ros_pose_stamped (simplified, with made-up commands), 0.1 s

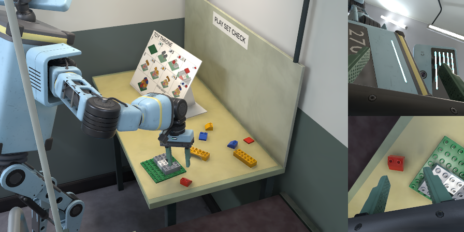R 244 -619 77, -7 -19 -98, -44 89 -14, 54. L 233 109 240, -4 -82 57, 63 42 65, 110. Base. Camera -590 -1353 987, 62 57 -54, 67 -74 0
right_pose: {position: {x: 0.2436, y: -0.6191, z: 0.0769}, orientation: {x: 0.224, y: -0.969, z: 0.086, w: 0.057}}
right_gripper: {position: 0.0541}
left_pose: {position: {x: 0.2328, y: 0.1088, z: 0.2399}, orientation: {x: 0.444, y: 0.138, z: -0.306, w: 0.831}}
left_gripper: {position: 0.1100}
base: {forward: 0.0000, left: 0.0000, turn_left: 0.000}

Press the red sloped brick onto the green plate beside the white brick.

right_pose: {position: {x: 0.2429, y: -0.6412, z: 0.0692}, orientation: {x: 0.126, y: -0.991, z: 0.028, w: 0.019}}
left_pose: {position: {x: 0.2331, y: 0.1086, z: 0.2400}, orientation: {x: 0.443, y: 0.138, z: -0.306, w: 0.831}}
